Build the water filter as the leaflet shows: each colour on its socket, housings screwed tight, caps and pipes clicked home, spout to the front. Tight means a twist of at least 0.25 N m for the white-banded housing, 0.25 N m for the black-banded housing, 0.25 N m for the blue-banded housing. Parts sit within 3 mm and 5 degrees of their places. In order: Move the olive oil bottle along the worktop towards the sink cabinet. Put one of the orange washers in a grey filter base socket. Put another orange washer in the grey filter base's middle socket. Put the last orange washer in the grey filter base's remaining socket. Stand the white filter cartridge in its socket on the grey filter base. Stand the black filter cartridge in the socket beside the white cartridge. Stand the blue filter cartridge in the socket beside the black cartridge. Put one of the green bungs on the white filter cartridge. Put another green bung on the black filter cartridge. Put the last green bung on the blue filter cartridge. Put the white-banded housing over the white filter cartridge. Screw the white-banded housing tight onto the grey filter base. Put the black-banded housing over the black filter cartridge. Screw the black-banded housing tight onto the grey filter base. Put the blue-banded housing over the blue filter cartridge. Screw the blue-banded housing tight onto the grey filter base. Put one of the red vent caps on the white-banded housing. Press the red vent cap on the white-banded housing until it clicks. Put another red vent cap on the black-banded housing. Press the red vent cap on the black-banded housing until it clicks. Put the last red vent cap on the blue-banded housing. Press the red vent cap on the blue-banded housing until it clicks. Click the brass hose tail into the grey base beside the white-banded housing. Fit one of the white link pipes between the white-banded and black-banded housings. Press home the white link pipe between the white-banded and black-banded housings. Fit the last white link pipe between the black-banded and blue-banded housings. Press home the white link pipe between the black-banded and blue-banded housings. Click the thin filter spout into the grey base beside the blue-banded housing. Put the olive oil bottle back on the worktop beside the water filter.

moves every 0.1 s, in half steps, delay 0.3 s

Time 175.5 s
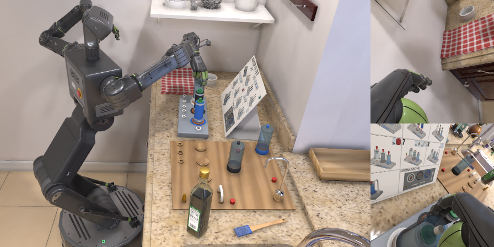C534 R542709663501600500544500410052t514512625i524579626m507580626r490543556l478542551e511655613 L412686730501600499416500446096t515512623i521394624m504394625r487393622l472396602e334687716

R498498496
hold
hold
hold
R498498496500500500500
